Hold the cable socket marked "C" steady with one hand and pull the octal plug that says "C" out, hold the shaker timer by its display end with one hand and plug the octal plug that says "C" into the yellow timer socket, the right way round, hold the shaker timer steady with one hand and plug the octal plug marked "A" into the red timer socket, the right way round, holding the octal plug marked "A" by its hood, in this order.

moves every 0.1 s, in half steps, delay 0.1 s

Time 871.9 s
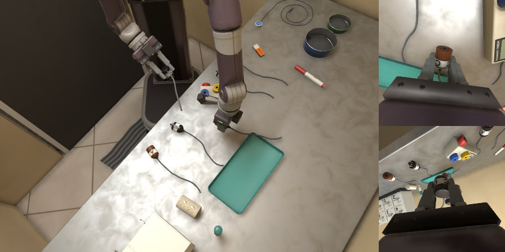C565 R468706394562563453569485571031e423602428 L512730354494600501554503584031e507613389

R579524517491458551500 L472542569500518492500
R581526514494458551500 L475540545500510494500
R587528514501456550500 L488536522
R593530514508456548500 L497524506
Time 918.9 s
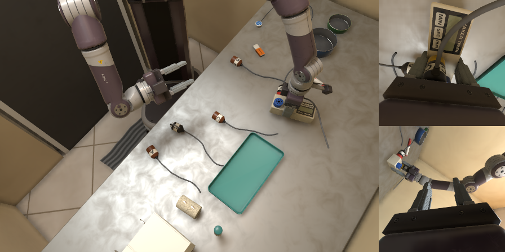C565 R485680378587502548466430563050e419626391 L570737372499600499464499407060e542626406

L497504503
hold
hold
hold
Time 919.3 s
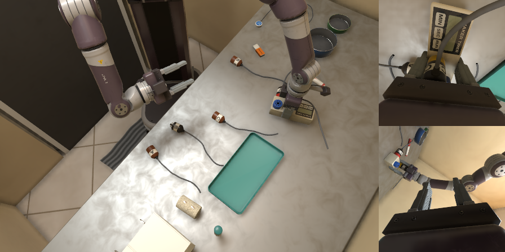C565 R485680378587502549466430563050e419626391 L570738371500600499464499407060e542627406

hold
L499498501500500500520
hold
hold
hold
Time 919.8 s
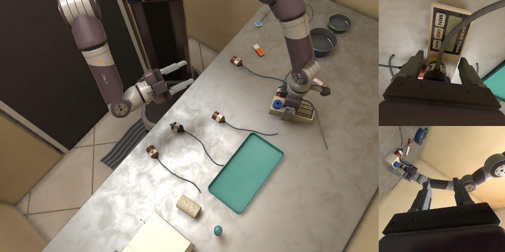C565 R485680378587502549466430563050e419626391 L571738371500600499464499407080e541627406

hold
L497490503
L497478503
L497460503
L497442503
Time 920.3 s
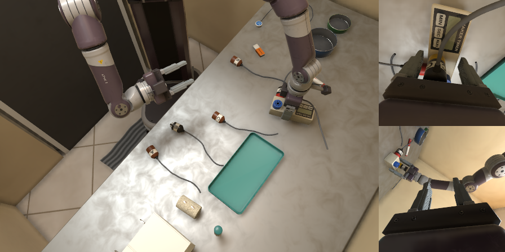C565 R485680378587502549466430563050e419626391 L571734372500600499464499407080e542622405

L497428503
L496422504
L488424516
L479432527
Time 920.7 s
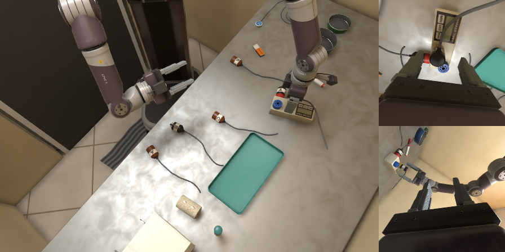C565 R485680378587502549466430563050e419626391 L570719373501600499464499407080e541606406

L477450525
L483468519
L491484510
hold
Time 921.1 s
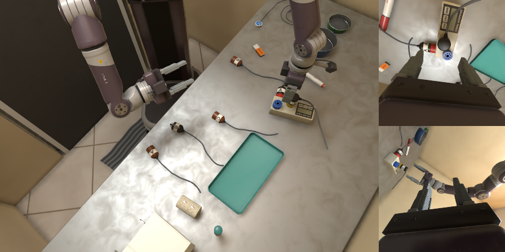C565 R485680378587502549466430563050e419626391 L567712376500600499464499407080e540597407

hold
hold
R490502499503506500500 L486498498500502500500
R481508494508512500500 L470500492500504500500
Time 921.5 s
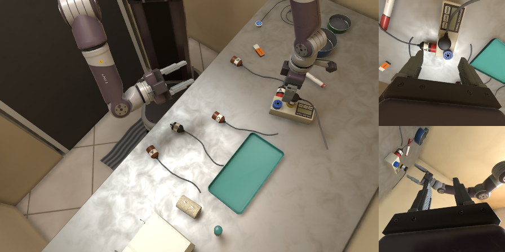C565 R485681378588501547467430563050e419626391 L566712376500600499464499407080e540597407

R464520483518526500500 L442504483499508501500
R446532473527538500503 L416508473497510503497
R433540464533548500500 L399510466496512502500
R429544460537552501500 L392512464496514502496
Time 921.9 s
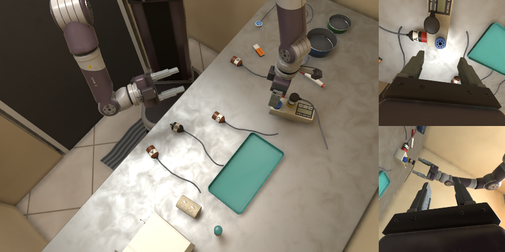C565 R475687372597495523483419556053e410629390 L550714371499600498457498410077e532596401

R427544461537552501500 L392512464496516504500
R427546461537554501503 L392510462496514504496
R424548461537554501500 L390512463496514504500
R424550461537554501500 L390512463494514503496
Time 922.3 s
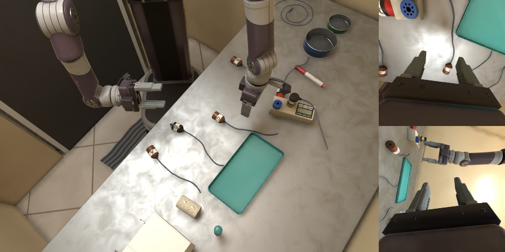C565 R460697363598495483501406534056e400633390 L528717363497600496448495415069e518597394

R426548463534550501500 L390512463494514503500
R432544468531546501500 L390510463496514504496
R451532480524534500500 L390512463497514503500
R473516489513520501500 L390512463497514503496
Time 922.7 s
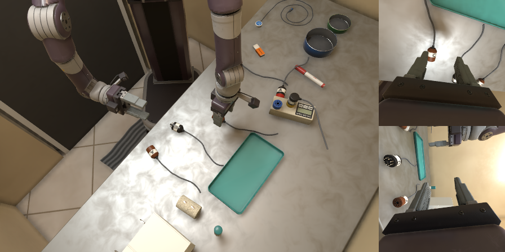C565 R446706356588502453509401511056e394636391 L505720355495600494440492421061e503600389

R488506495506510500500 L389512462496516504500
L390510460493516505497
L392512462494514503500
L390512463496514504500
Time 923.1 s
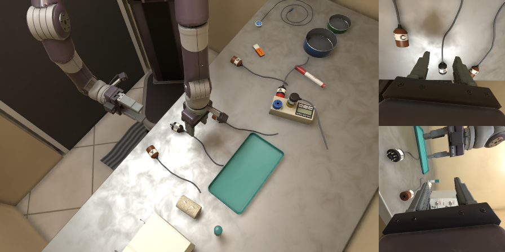C565 R445707355586504449509401508056e393636391 L482723347493599492431489428054e487606387

L390512463496514504500
L392510462494514503500
L396510463494514503500
L402510468496512504500
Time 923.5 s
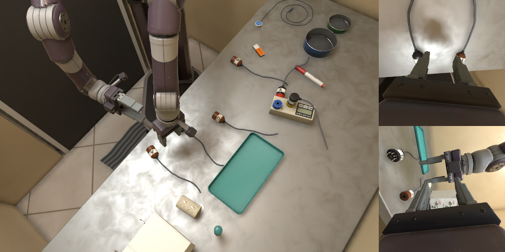C565 R444707355586504449509401508056e393636391 L459726339490599491425487436054e474615387

L427506477496510504500
L452504484497506503500
L478500491
L494498497
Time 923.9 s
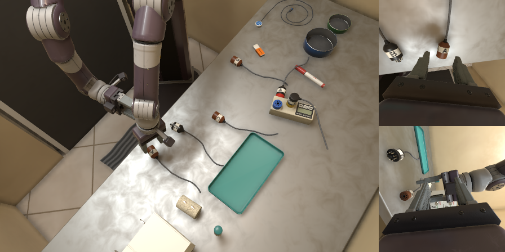C565 R444707355586504449509401508056e393636391 L448728335489599490422485439054e468622389

hold
hold
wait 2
R501498501 L503498503
R503498500 L504498501
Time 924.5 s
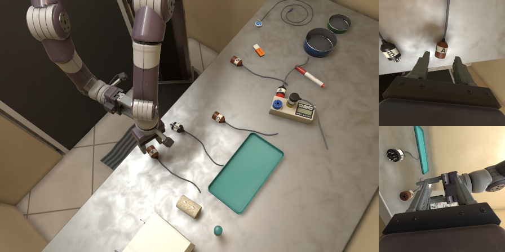C565 R444707355586504449509401508056e393636391 L448728335488599490422485439054e468622389

hold
hold
hold
L501510499500502500500
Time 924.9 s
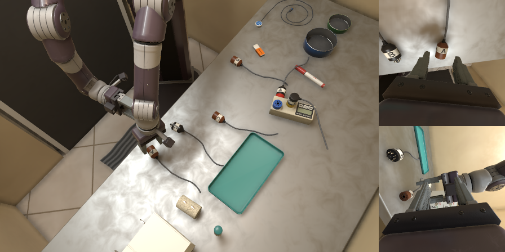C565 R445707355586504449509401508056e394636391 L448728335488599490422484439054e468622389

L504522496499504499500
L504536493499506499500
L502544491
L498546496499502501500
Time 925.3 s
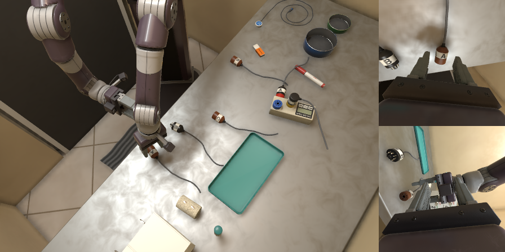C565 R445707355586504449509401508056e394636391 L448735333489599490420485442054e469633390

L497538497
L497526500
L499516501
hold
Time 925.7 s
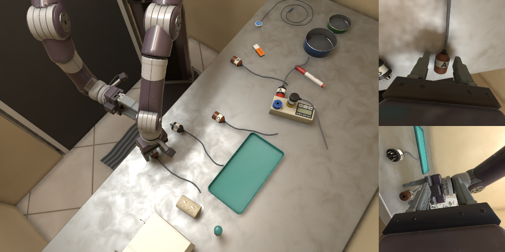C565 R445707355586504449509401508056e394636391 L448741332488599490420484442054e470644393

L500502503
hold
L502498504
hold
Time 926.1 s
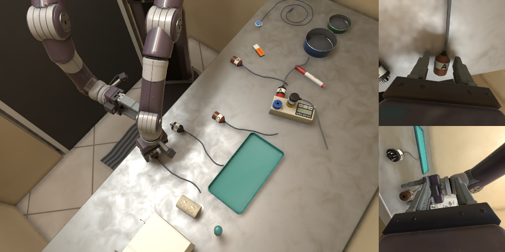C565 R445707355586504449509401508056e394636391 L448742332488599490420484442054e470646393

hold
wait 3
L500496506
hold
hold
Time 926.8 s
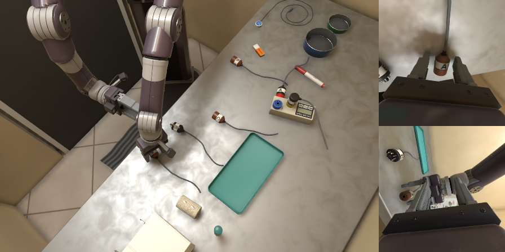C565 R445707355586504449509401508056e394636391 L448742332488599490420484442054e470645393

L502496504
hold
L502496504500500500460
L502498504500500500460
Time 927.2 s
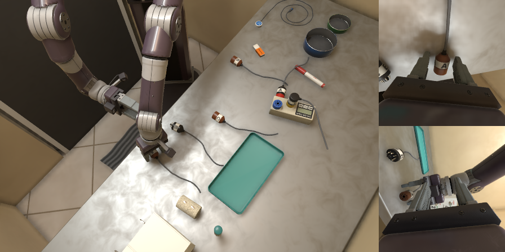C565 R445707355586504449509401508056e394636391 L448742332488599490420484442054e470644393

L502498504500500500467
hold
L500494503
L500486503
L500466503
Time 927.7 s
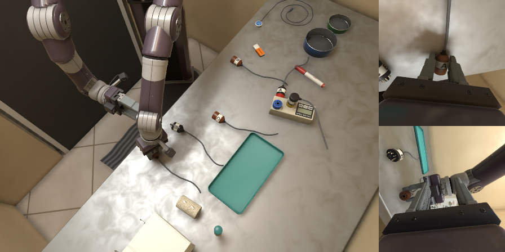C565 R445707355586504449509401508056e394636391 L448741332488599490420484442031e470643392

L502440504
L505418510501490499500
L509406519504476498500
L516404530507468501500
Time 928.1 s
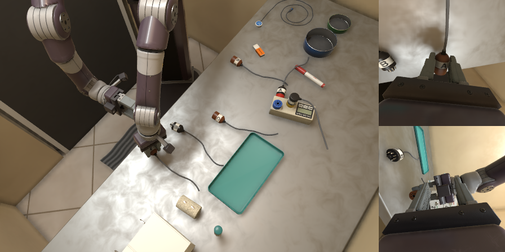C565 R445707355586503449509401508056e394636391 L448729333489599489423484438031e468621388

L522406536507464501500
L528422544508464500500
L532446554508468500500
L528470550506476500500
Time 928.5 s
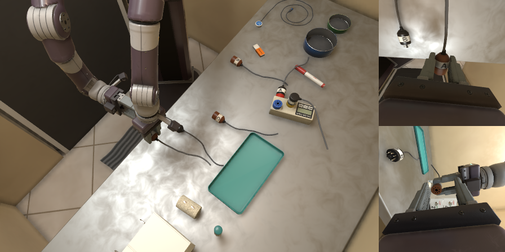C565 R445707355586503449509401508056e394636391 L453711341491599490441486420031e470599390

L520488534504484498500
R501500501 L511496518503492500500
L505500510
L502498504500498500500
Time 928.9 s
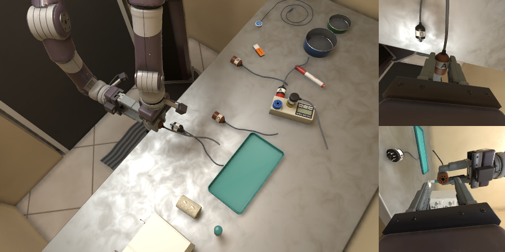C565 R445707355586504449509401508056e394637391 L457709347492599491449488415031e471595391

hold
hold
hold
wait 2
L500500500
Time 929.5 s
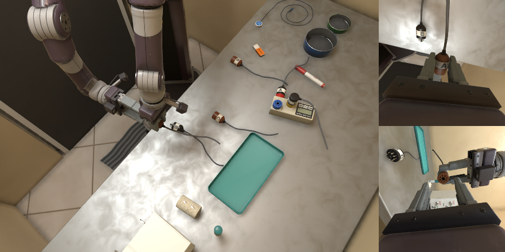C565 R445707355586504449509401508056e394636391 L457709347492599491450488414031e471595391

hold
hold
hold
R508496497500500500497
R518496492
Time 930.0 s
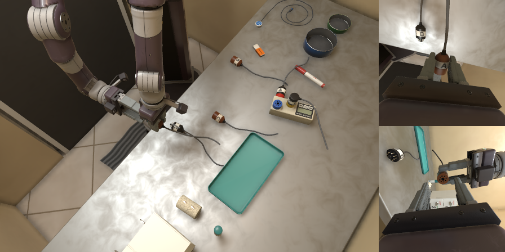C565 R445707355586504449509401508056e394636391 L457709346492599491450488414031e471595391

R530498484499500501494
R539498478
R537496477
R529498483
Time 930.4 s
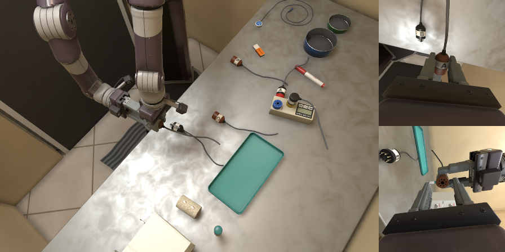C565 R452707351586504449509401509048e400637391 L457709346492599491450488414031e471595391

R518500492
R511498497
hold
hold
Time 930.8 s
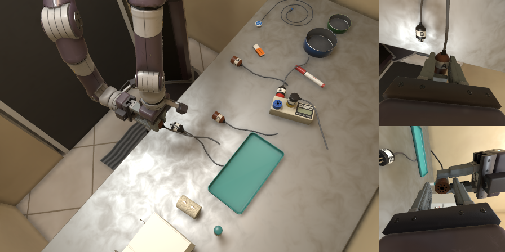C565 R455707348586504449509401508048e403637391 L457709346492599491450488414031e471595391

hold
R501498501500500500460
R501498501500500500460
R500498503500500500463
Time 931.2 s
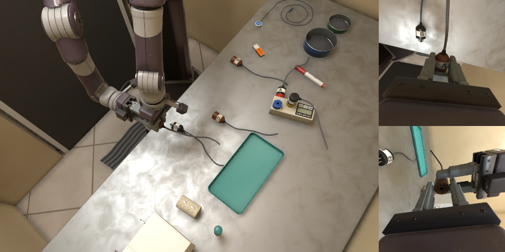C565 R455707348586504449509401508031e403637391 L457709346492599491450488414031e471595391

R500498503
hold
hold
L499498501500500500540
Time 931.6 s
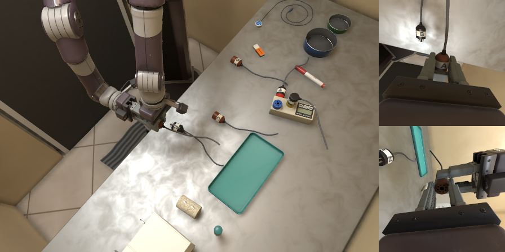C565 R455707348586504449509401508031e403637391 L457709346492599491450488414031e471595391

L499498501500500500540
L500498503500500500540
L500498503500500500515
hold
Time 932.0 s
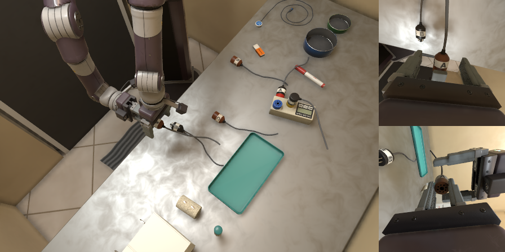C565 R455707348586504449509401508031e403637391 L457709346492599491450489414086e471595391

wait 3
R501498501497500503500
R501498501486500509500
R500498503471498517500
R500498503455496526500
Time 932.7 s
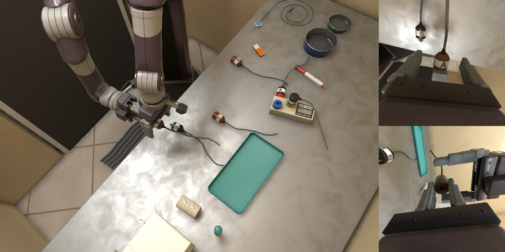C565 R455707348586504449512402512031e403637391 L457709346492599491450489414086e471595391

R499498501438496536500
R499498501424496545500
R500498503415496550500
R500498503409496553500
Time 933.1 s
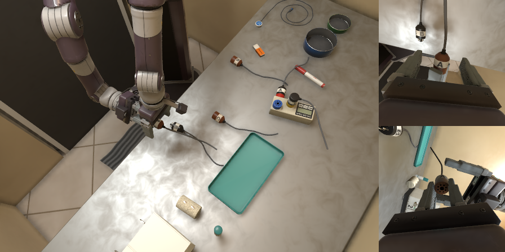C565 R455707348586504449537428558031e402637392 L457709346492599491450489414086e471595391

R500498503407496556500
R500498503407496556500
R501498501407496556500
R501498501407496556500
